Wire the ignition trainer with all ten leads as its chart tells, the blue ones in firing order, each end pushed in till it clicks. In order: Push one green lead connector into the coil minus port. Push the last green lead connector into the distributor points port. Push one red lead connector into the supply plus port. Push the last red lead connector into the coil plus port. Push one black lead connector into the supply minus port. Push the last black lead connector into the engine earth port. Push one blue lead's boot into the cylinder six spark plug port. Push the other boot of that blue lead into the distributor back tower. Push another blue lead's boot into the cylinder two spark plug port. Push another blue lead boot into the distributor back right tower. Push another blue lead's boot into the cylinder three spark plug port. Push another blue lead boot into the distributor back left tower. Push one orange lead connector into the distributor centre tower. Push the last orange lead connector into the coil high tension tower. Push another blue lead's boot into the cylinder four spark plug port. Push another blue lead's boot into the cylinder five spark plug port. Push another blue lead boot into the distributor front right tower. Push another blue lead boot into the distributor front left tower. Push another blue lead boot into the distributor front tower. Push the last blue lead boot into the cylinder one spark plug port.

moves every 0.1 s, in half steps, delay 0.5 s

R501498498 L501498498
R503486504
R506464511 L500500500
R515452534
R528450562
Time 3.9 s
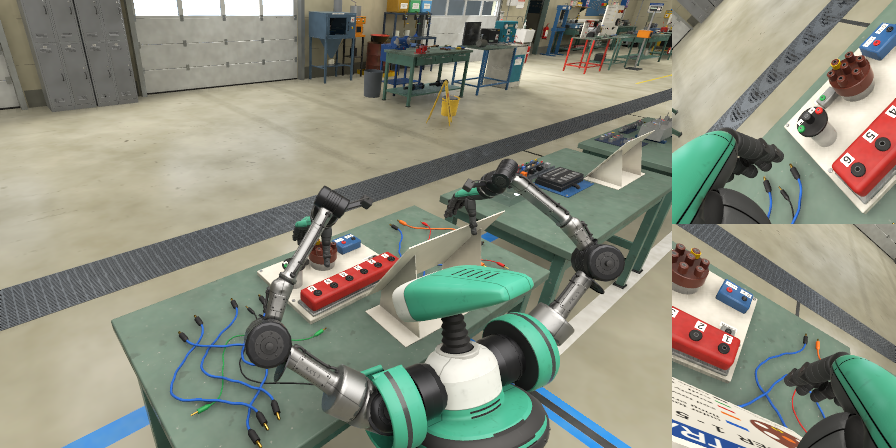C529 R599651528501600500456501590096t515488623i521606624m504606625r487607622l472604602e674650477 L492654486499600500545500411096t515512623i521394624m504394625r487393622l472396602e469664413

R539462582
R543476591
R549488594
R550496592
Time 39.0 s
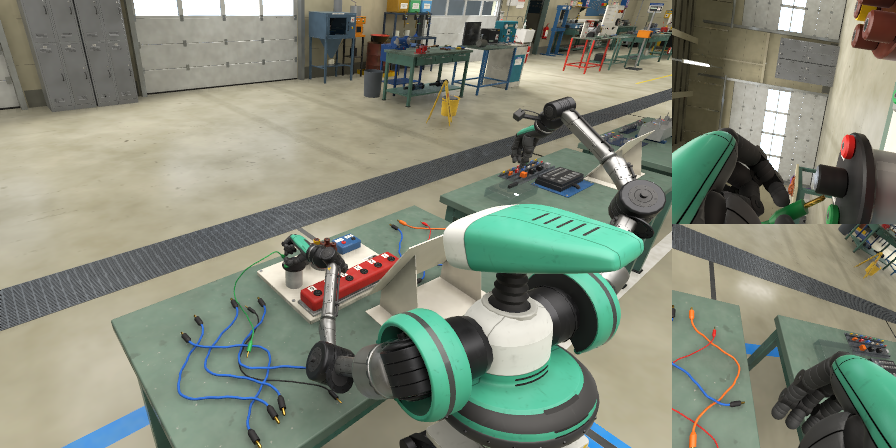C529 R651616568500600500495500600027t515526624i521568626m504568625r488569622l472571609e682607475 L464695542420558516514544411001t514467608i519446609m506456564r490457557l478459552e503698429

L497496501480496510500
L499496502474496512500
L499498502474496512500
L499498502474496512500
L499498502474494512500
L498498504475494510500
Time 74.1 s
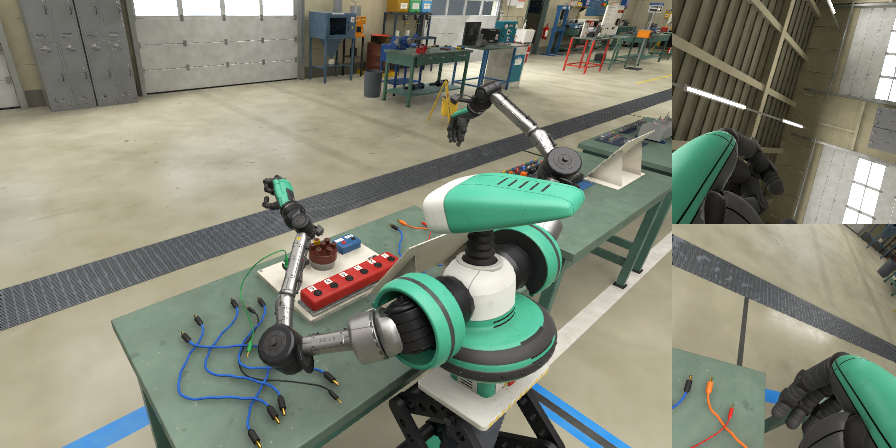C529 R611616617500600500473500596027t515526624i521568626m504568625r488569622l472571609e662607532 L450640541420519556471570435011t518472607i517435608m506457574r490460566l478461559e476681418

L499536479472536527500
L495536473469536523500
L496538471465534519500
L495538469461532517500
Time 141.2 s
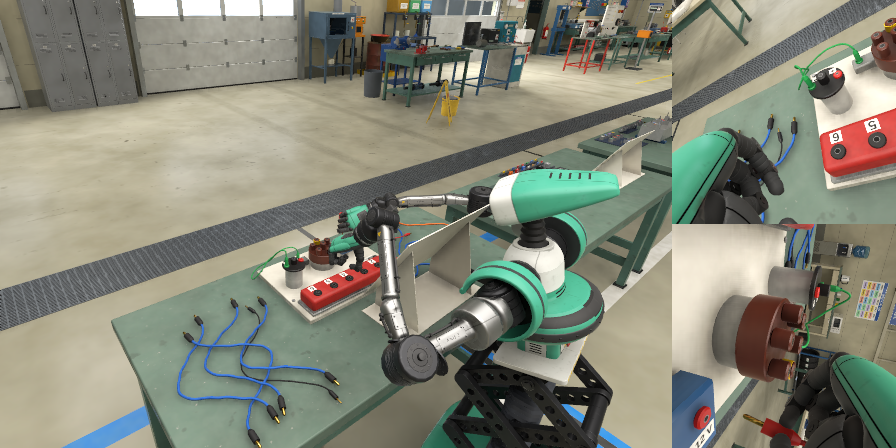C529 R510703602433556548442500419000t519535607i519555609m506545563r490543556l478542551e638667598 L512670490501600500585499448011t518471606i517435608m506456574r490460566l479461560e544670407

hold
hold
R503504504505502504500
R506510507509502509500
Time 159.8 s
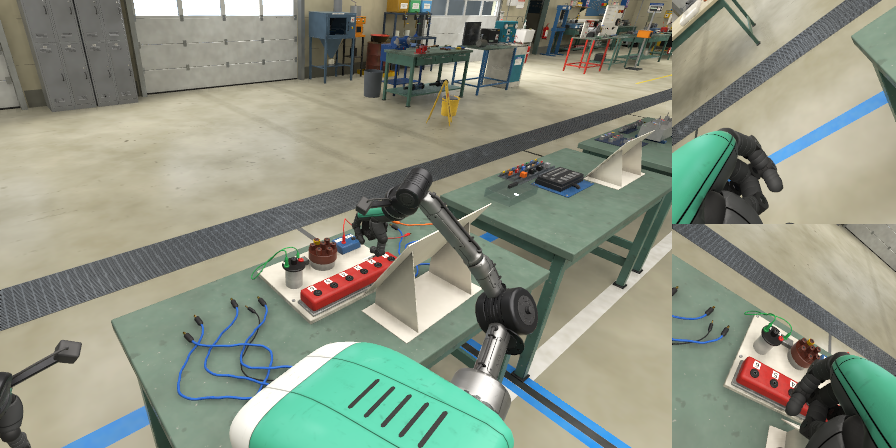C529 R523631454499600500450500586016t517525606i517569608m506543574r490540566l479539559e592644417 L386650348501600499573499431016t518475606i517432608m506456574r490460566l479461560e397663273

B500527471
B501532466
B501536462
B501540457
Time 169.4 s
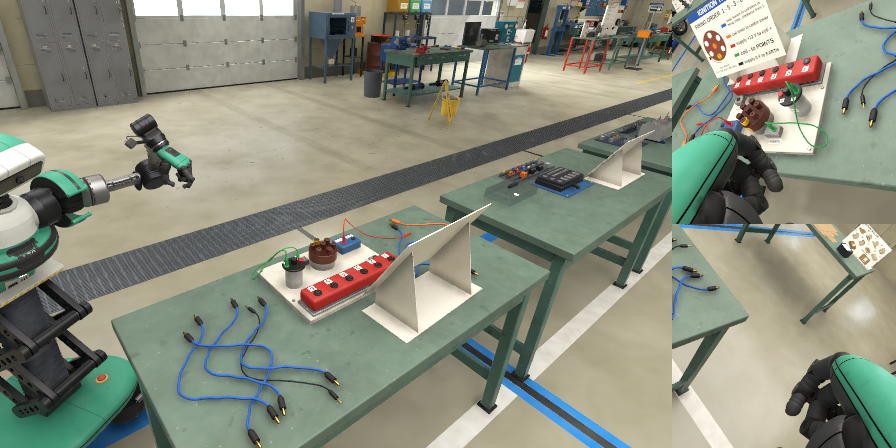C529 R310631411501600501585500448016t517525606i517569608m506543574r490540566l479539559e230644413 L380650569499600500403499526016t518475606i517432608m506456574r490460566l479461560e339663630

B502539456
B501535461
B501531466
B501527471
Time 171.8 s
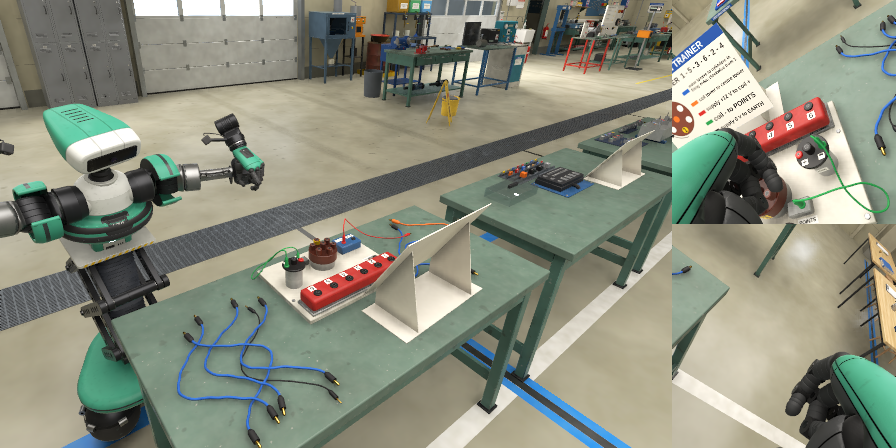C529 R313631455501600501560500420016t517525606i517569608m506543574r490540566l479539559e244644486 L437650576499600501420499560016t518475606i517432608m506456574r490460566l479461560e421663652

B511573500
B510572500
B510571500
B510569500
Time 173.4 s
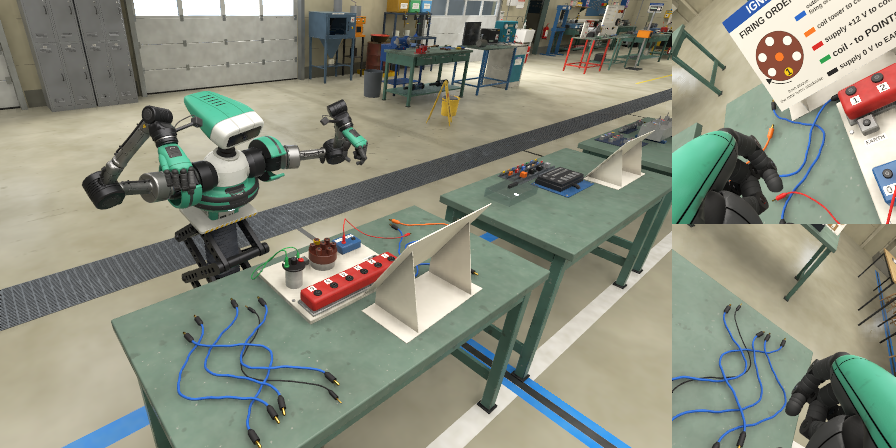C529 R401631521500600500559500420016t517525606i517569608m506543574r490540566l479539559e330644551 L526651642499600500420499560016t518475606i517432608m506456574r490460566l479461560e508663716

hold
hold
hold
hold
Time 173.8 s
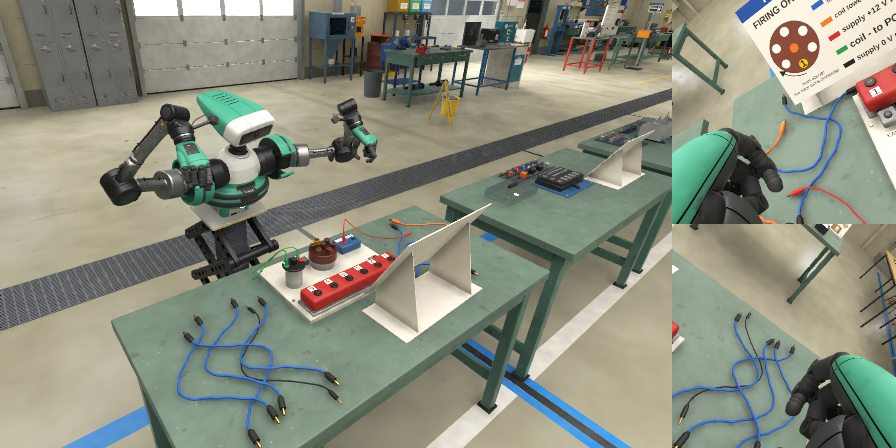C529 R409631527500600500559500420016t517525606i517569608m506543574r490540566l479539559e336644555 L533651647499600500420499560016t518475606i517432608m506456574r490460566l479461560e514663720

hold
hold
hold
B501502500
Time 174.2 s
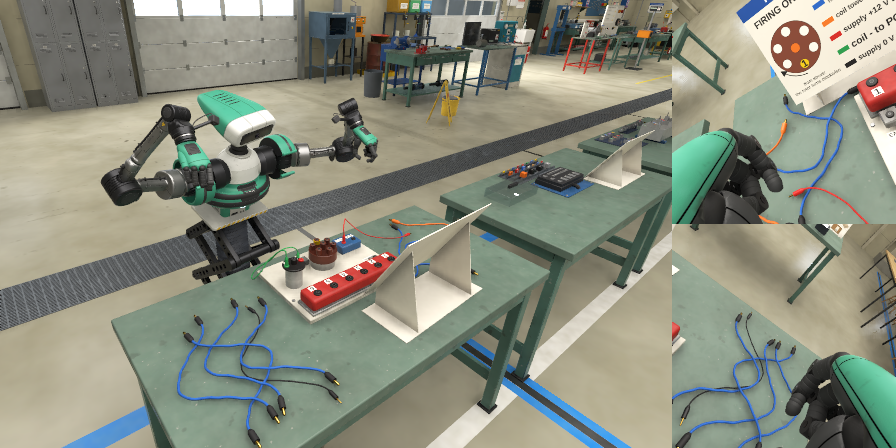C529 R408631526501600500559500420016t517525606i517569608m506543574r490540566l479539559e336644555 L533650647499600501420499560016t518475606i517432608m506456574r490460566l479461560e514663720

B502508499
B505517497
B508527495
B511536494
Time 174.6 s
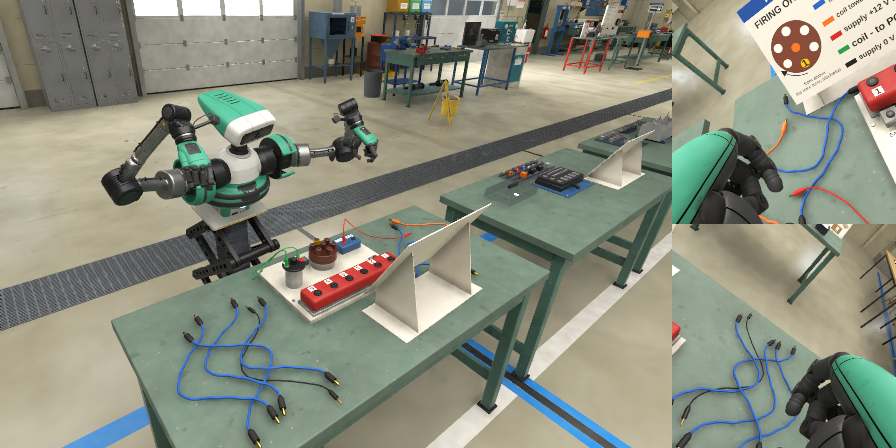C529 R409631526501600500559500420016t517525606i517569608m506543574r490540566l479539559e336644555 L533650647499600500420499560016t518475606i517432608m506456574r490460566l479461560e514663720

B514544493
B516551492
B518557491
B519561490
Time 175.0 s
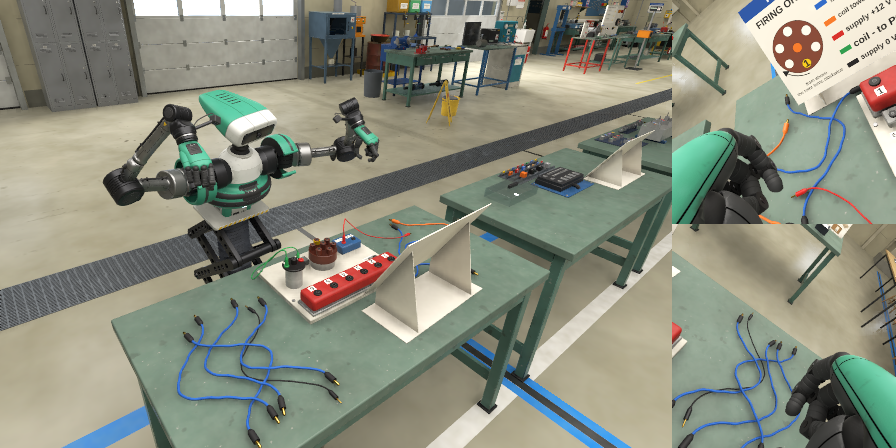C529 R411631528501600501559500419016t517525606i517569608m506543574r490540566l479539559e341644559 L536650648500600501420499561016t518475606i517432608m506456574r490460566l479461560e521663723

B520564489
B521566489
B521566489
B520564490
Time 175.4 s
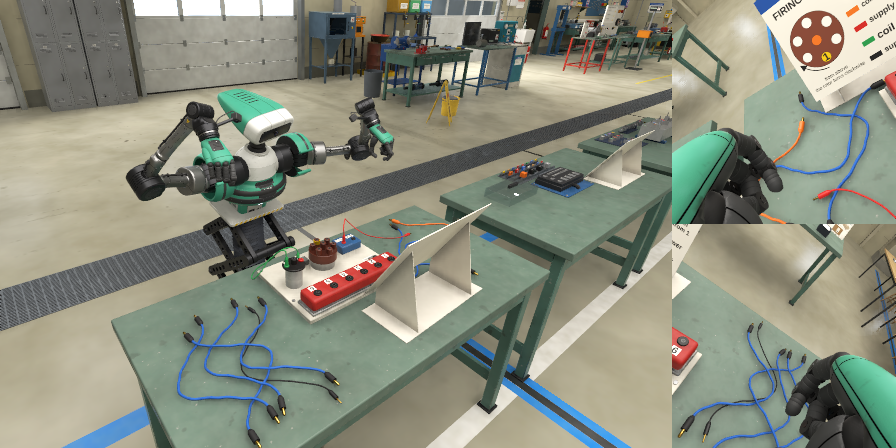C529 R427631538501600501557500418016t517525606i517569608m506543574r490540566l479539559e358644570 L555650655499600501422499562016t518475606i517432608m506456574r490460566l479461560e542663730

B519561490
B518556491
B516550492
B513543493
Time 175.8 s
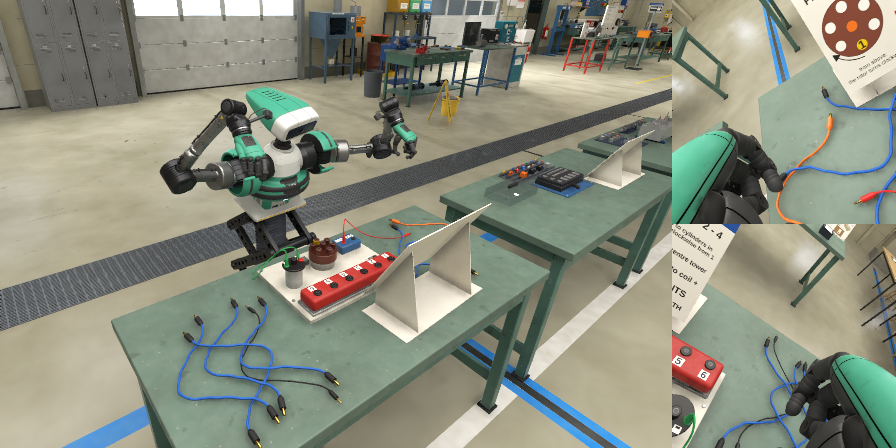C529 R446631549501600500555500416016t517525606i517569608m506543574r490540566l479539559e375644581 L577650662499600500424499564016t518475606i517432608m506456574r490460566l479461560e562663736

B510536494
B508527496
B505517497
hold
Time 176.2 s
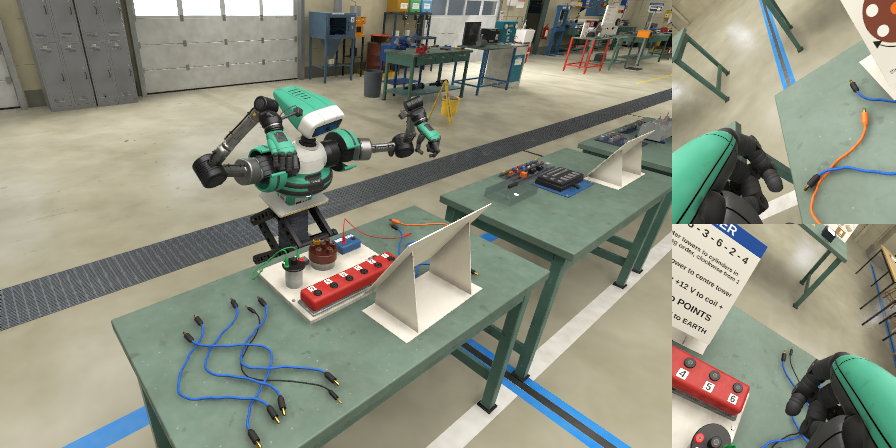C529 R470631561501600500552500415016t517525606i517569608m506543574r490540566l479539559e401644597 L604651670499600500426499567016t518475606i517432608m506456574r490460566l479461560e594663745

hold
hold
hold
hold
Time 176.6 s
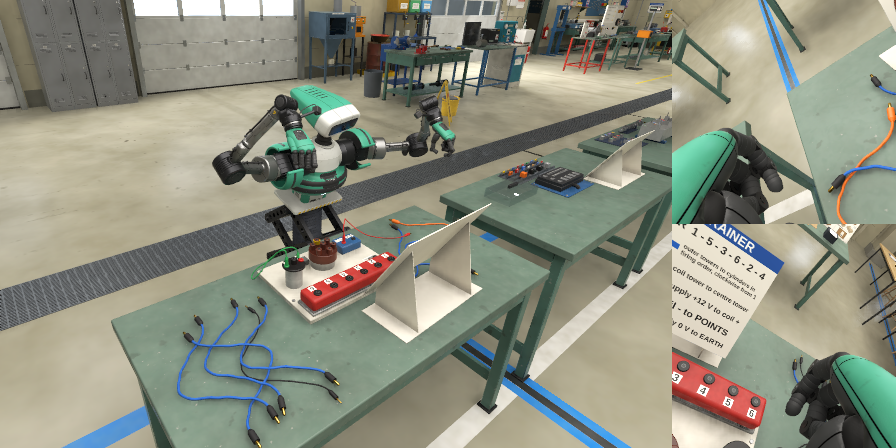C529 R481631567500600500551500414016t517525606i517569608m506543574r490540566l479539559e411644603 L617651674499600500427499568016t518475606i517432608m506456574r490460566l479461560e606663748

hold
Rt501498505i499504506
Rt501488514i498515515
Rt501476518i498528516
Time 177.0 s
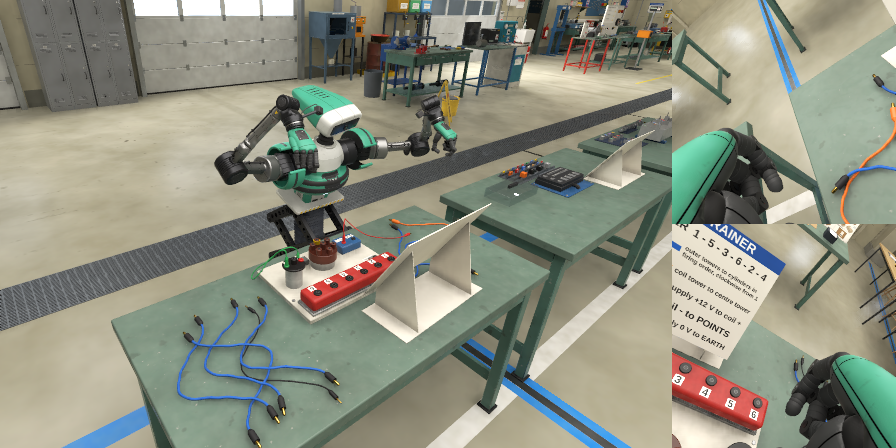C529 R480631566501600500551500414016t517525606i517569608m506543574r490540566l479539559e411644603 L617650673499600501427499568016t518475606i517432608m506456574r490460566l479461560e606663748

Rt499471512i500531508
Rt500474503i501520501
Rt498485499
hold
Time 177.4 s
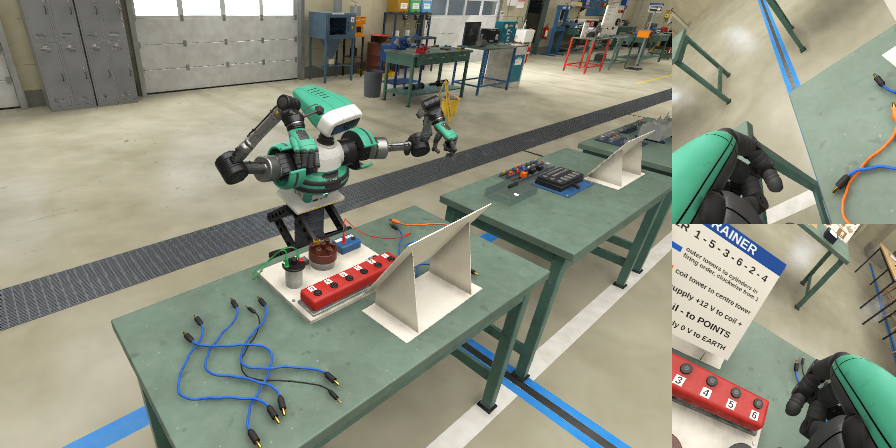C529 R481631567501600500551500414019t517524609i516571612m506543574r490540566l479539559e411644603 L617650674499600501427499568016t518475606i517432608m506456574r490460566l479461560e606663748

hold
R516512514498506499500t499507501i499498501
R534528527496510500500t499512501i499492501
R552544540494510499500t500515501i500489501
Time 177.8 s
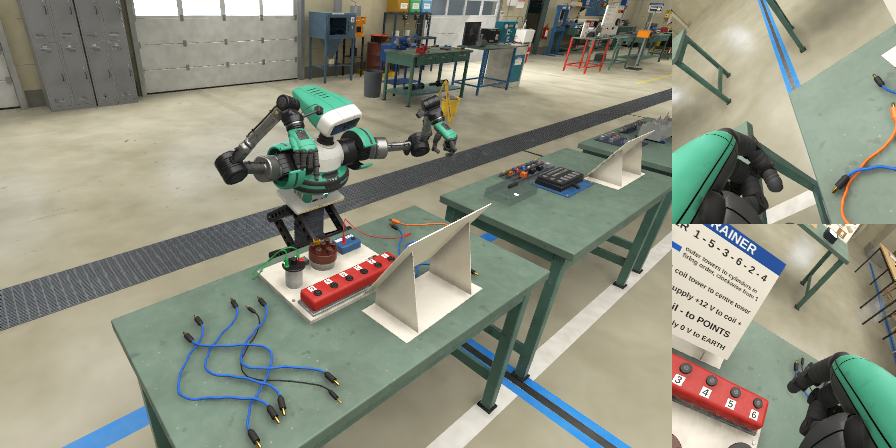C529 R481631567501600500551500414068t517492624i515605624m506543574r490540566l479539559e411644603 L617650674499600501427499568016t518475606i517432608m506456574r490460566l479461560e606663748

R566554549495508497500t500513500i500487500
R570558553495506497500t500512500i500487500
R571558556495504496500t500513500i500487500
R569558555496502494500t500515500i500486500e521490492
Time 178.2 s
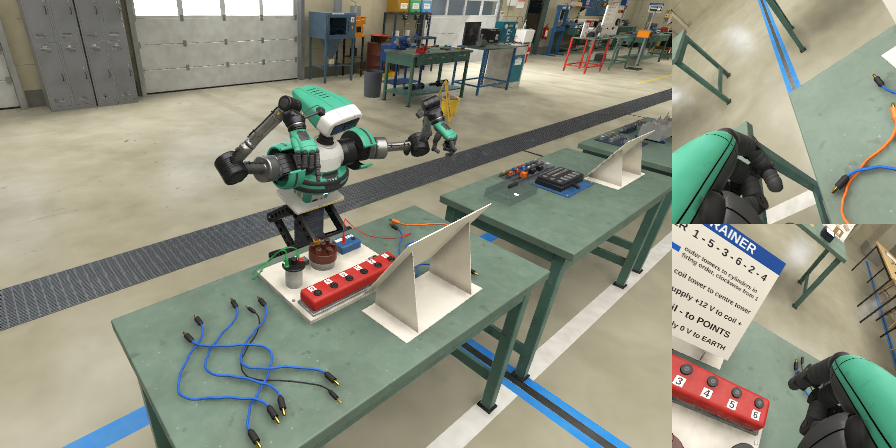C529 R484634569501600499547498412063t515494624i515602625m506543574r490540566l479539559e412644602 L617650673499600501427499568016t518475606i517432608m506456574r490460566l479461560e606663748

R569558555498500495500t500512500i500488500e525490490
R567558554499498493500t500509500i500488500
R568560552499498493500t500508500i500489500
R568558552500496491500t500500499i500497500
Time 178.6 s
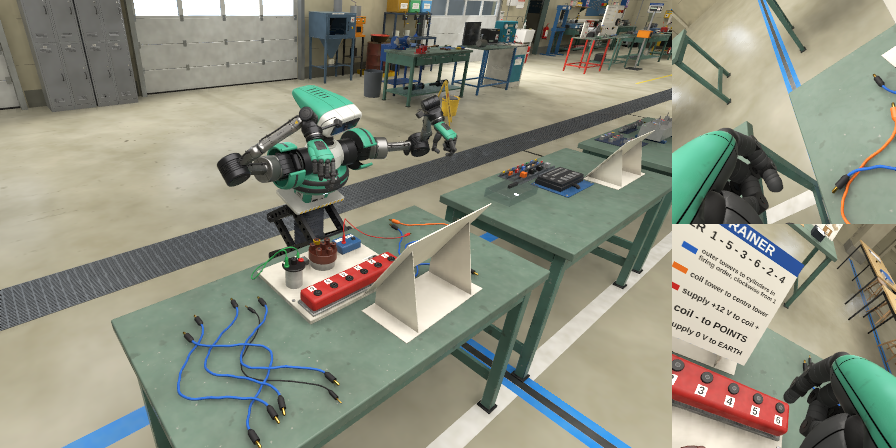C529 R499646580502600494543493410038t515511624i515585625m506543574r490540566l479539559e415645600 L617650673499600501427499568016t518475606i517432608m506456574r490460566l479461560e606663748

R568558552502494490500t501510498i502489498m500500498r500500498l500500499
R567558554502492490500t500502500i500498500m500500501r499500500l500500501
R568558552503492488500t500505499i500494499m499500500l501500500e551500486
R567558551506490487500t501512497i501488497m500500498r500501498l501501498e552504489
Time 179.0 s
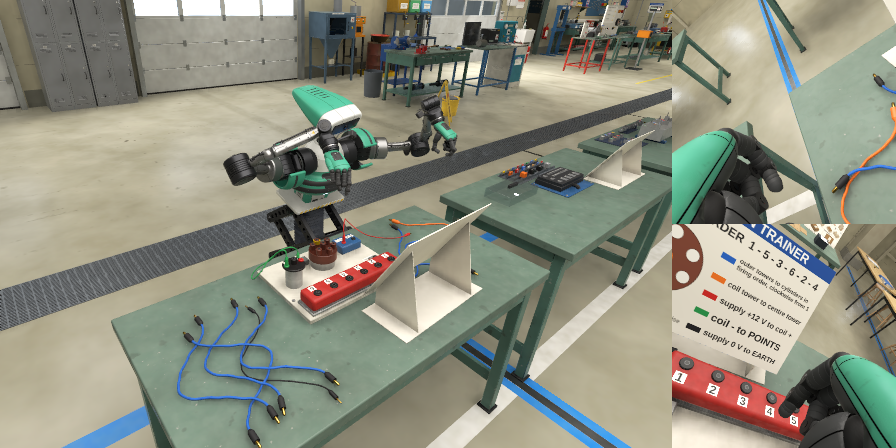C529 R514658591507599491542489410018t515524625i515570625m506543574r490540566l479539559e422643597 L617650674499600501427499568016t518475606i517432608m506456574r490460566l479461560e606663748

R567556551508488488500t500500501i499500500m500500501r500500501l501500500e553506490
R567556549508488488500t501507499i501494499m500500499r500500499l500500499
R567556549510488487500t499493502i499509502m500500502r500500502l500500501
R567558549513488486500r500500501l500500501
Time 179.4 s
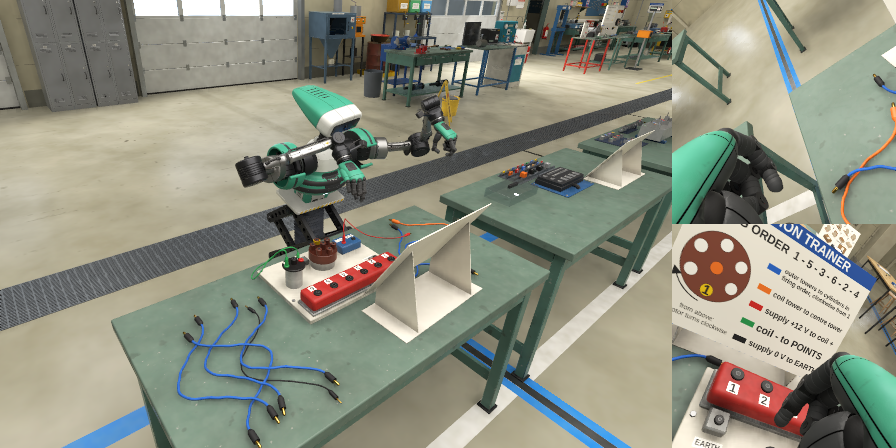C529 R530671602515599493546487412010t515529624i516564625m506543574r490540566l479539559e434643594 L617650673499600501427499568016t518475606i517432608m506456574r490460566l479461560e606663748

R568558548515488487500
R568556548515486487500e555530497
R568556548517486488500e555528501
R566558547516488490500
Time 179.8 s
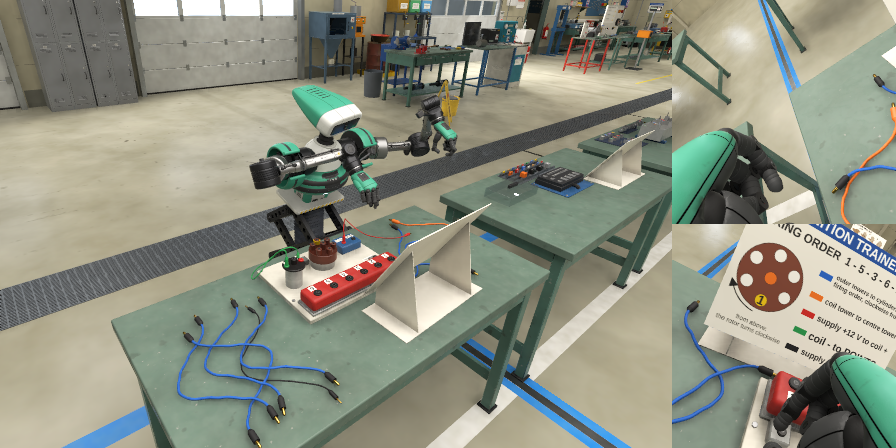C529 R545684614523597501552488416001t516535623i516558624m506543573r490540565l479539559e446646592 L617650674499600501427499568016t518475606i517432608m506456574r490460566l479461560e606663748

R567560545516488490500
R564566543519488489500
R559568539520488490500e540552508
R548566529514490493500e535544510
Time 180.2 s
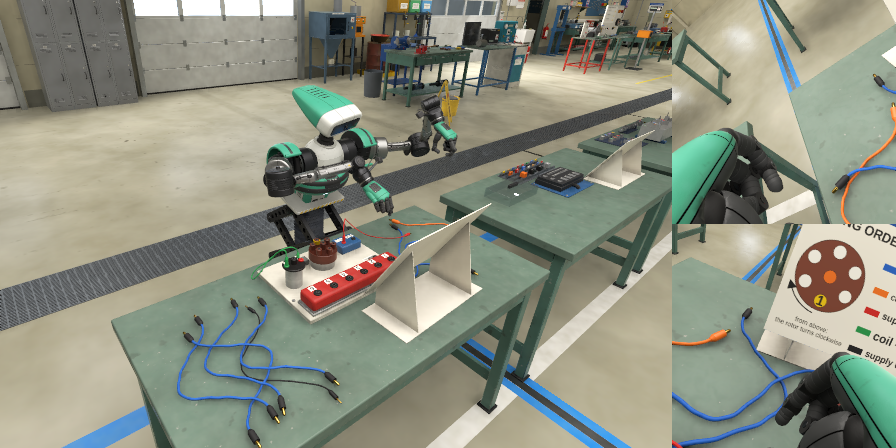C529 R560696625531594514559493420010t515529624i516565625m506543574r490540566l479539560e458652591 L617650673499600501427499568016t518475606i517432608m506456574r490460566l479461560e606663748

R536560522509494495500e529538509
R521550512
R510534502
R503516499
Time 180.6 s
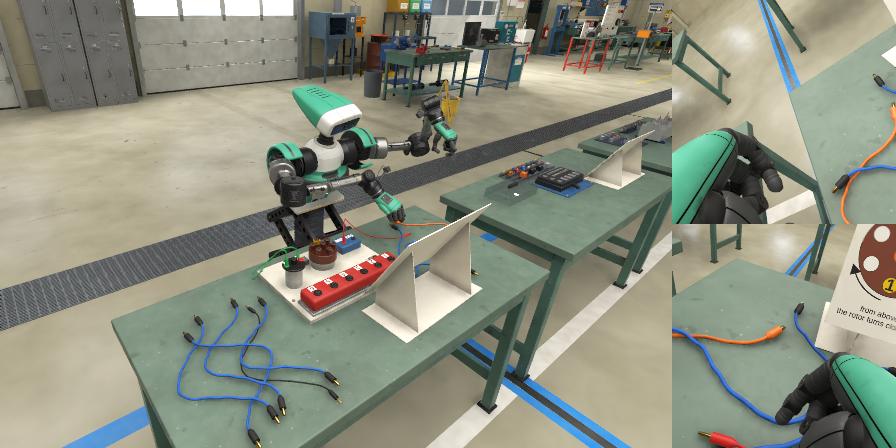C529 R574710635535589529566499425011t515529624i516565625m506543574r490540566l479539560e469662592 L617650673499600501427499568016t518475606i517432608m506456574r490460566l479461560e606663748

hold
R498500499
hold
hold
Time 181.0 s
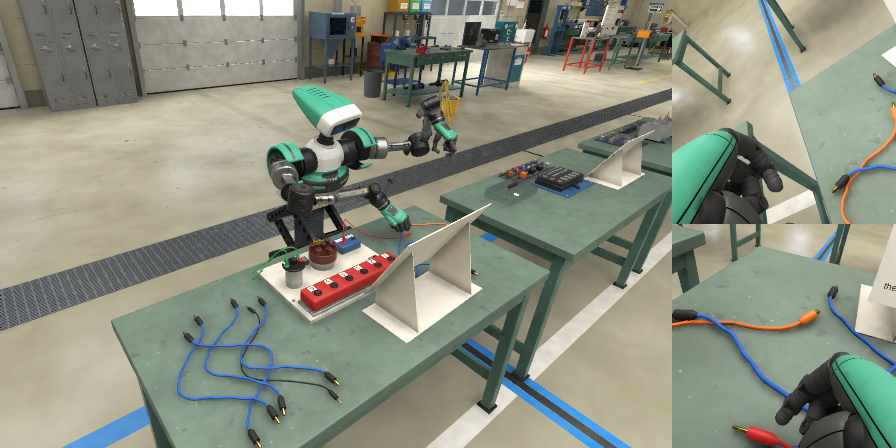C529 R579721639535587534568500427011t515529624i516565625m506543574r490540566l479539560e474669594 L617650674499600501427499568016t518475606i517432608m506456574r490460566l479461560e606663748

hold
R503500499t500502500
R506502501t501509498i501493498m500500499r500500498l500500499
R510504502t500502500i500499500m499500500r500500499l501500500
R512504503497500501500t501508498i501493498m500500498r500500498l500500499
R512502503t500496501i499504501m500500501r500500501l500500501
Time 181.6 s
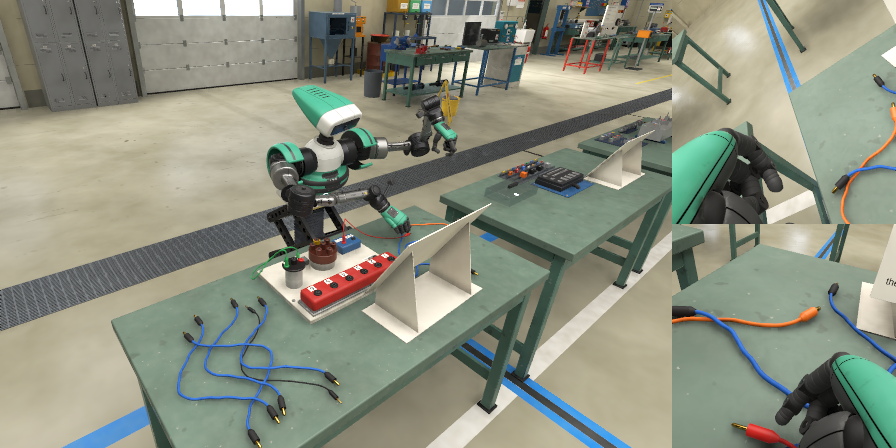C529 R579722638536587533568500427011t515529624i516565625m506543574r490540566l479539560e474670594 L617650673499600501427499568016t518475606i517432608m506456574r490460566l479461560e606663748

R510502502t499500500i499500500
R507504503500502500500t499494501i499504501
R504506502
R502506501i500501501
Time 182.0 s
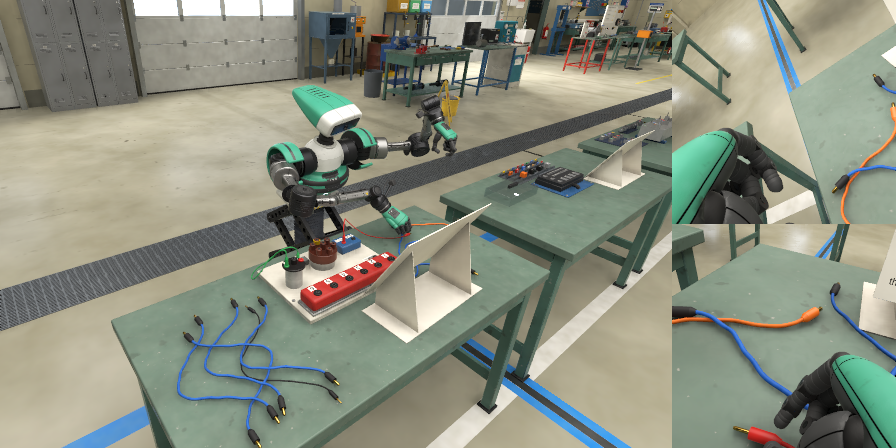C529 R581723639535588533568500427004t515534623i516562624m506543574r490540565l479539559e476670595 L617650673499600501427499568016t518475606i517432608m506456574r490460566l479461560e606663748

R502506501
R502508501
R500510500
R498510499
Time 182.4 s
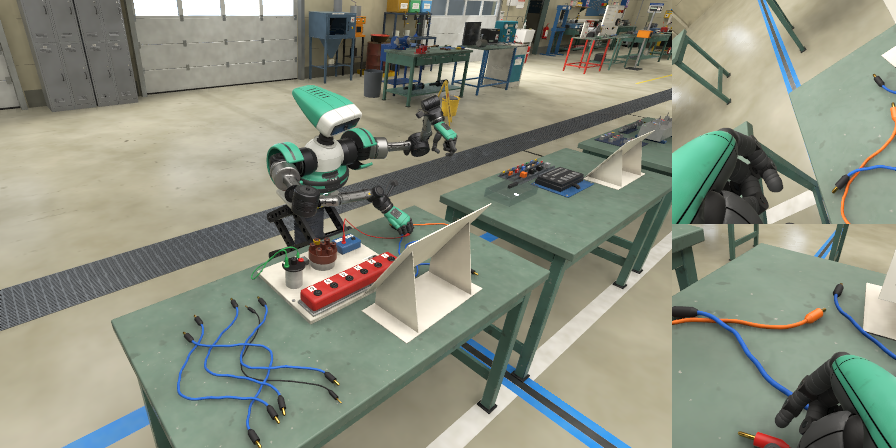C529 R583724639535588532568500426007t515532624i515563625m506543574r490540566l479539560e478670595 L617650673499600501427499568016t518475606i517432608m506456574r490460566l479461560e606663748

R498510499
R500510500
R500510500e504498502
R500510500
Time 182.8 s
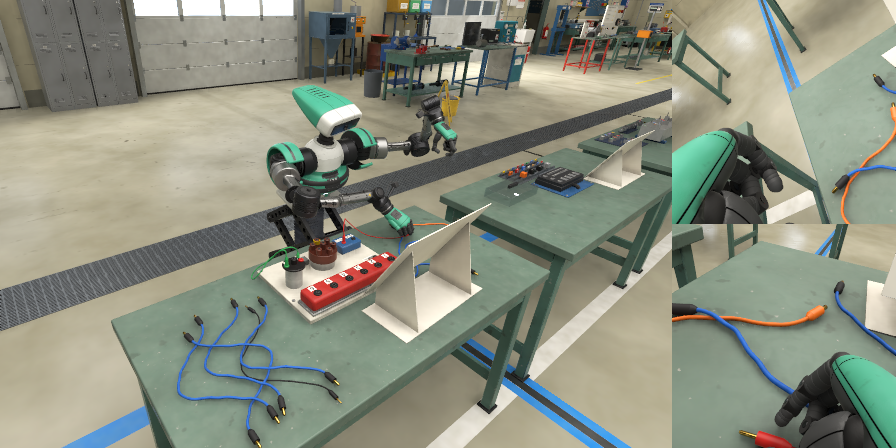C529 R583726639535588532567500426009t515530624i515564626m506543575r490540566l479539560e478672596 L617650674499600501427499568016t518475606i517432608m506456574r490460566l479461560e606663748

R500500500
hold
Rt499500501
hold
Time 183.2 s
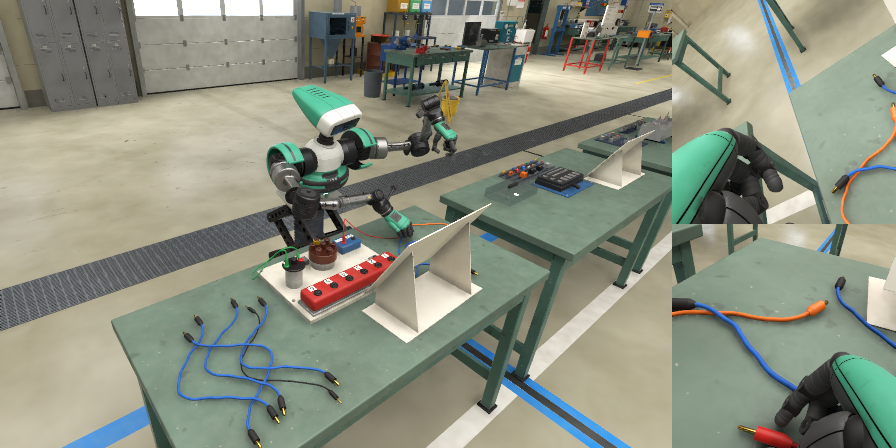C529 R583728639535588532567500426009t515530624i515564626m506543575r490540566l479539560e478673596 L617650673499600501427499568016t518475606i517432608m506456574r490460566l479461560e606663748

R499498502
hold
hold
R500498500
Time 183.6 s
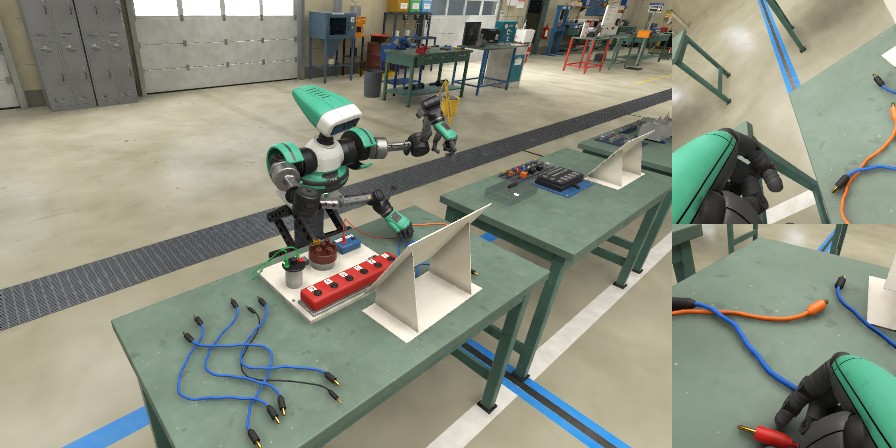C529 R583728639535588532567500426009t515530624i515564626m506543575r490540566l479539560e478672596 L617650673499600501427499568016t518475606i517432608m506456574r490460566l479461560e606663748

Rt500498500i500502500
Rt500491500i500507500
Rt500486500i499512500
Rt500481499i499516500
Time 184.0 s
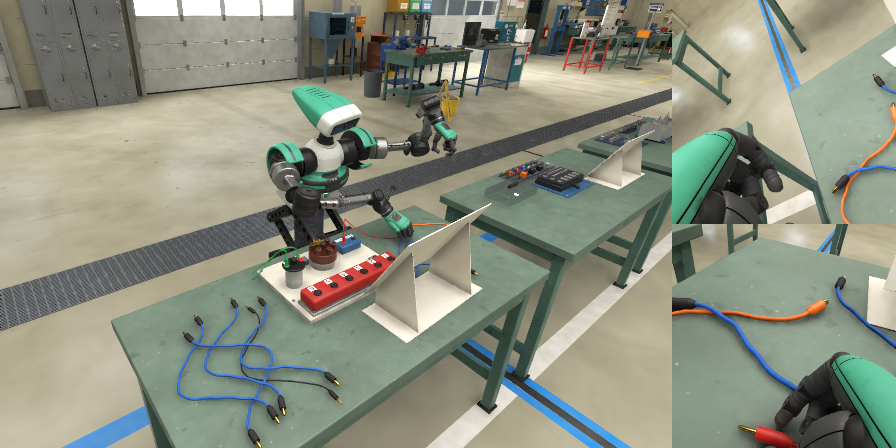C529 R583728639535588532567500426008t515530625i515564626m506543575r490540566l479539560e478672596 L617650674499600501427499568016t518475606i517432608m506456574r490460566l479461560e606663748

Rt500482499i499514500
Rt500487499i500509500
Rt500496500
Rt500501500
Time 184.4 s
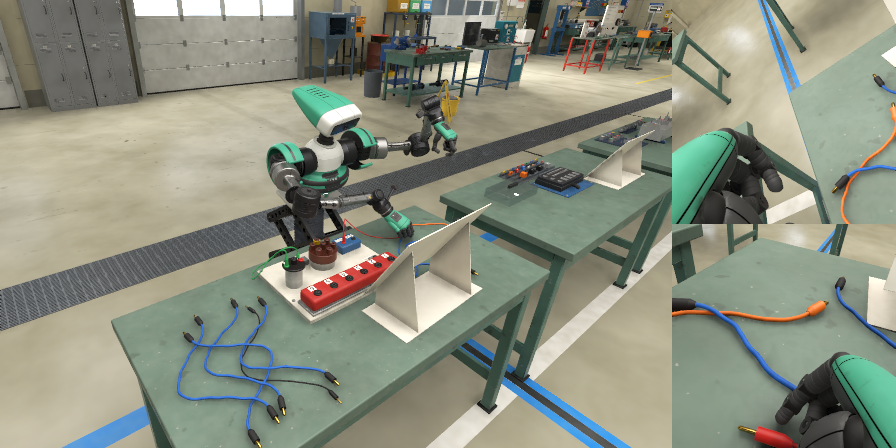C529 R583727639535588532567500426019t515523625i515570626m506543575r490540566l479539560e478672596 L617650673499600501427499568016t518475606i517432608m506456574r490460566l479461560e606663748

hold
hold
hold
Ri500501500
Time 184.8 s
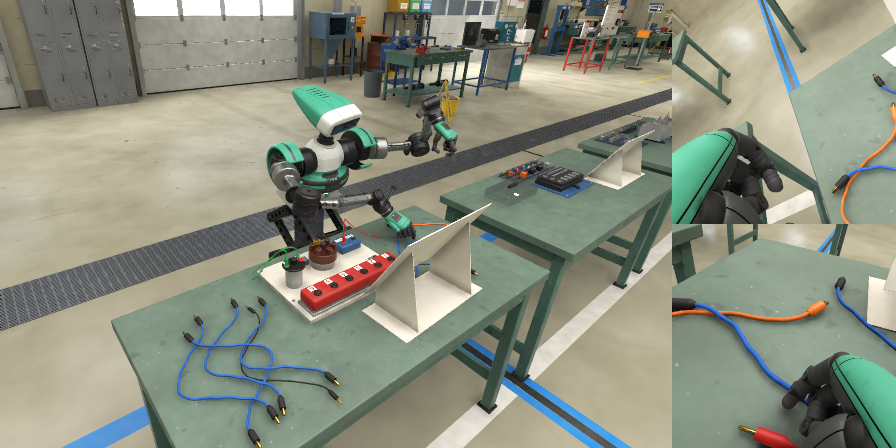C529 R583727639535588532567500426042t515507624i515584626m506543575r490540566l479539560e478672596 L617650673499600501427499568016t518475606i517432608m506456574r490460566l479461560e606663748

Rt500495501i500506500
Rt500488501i500514500
Rt500482499i500517499
Rt500484498i500514498
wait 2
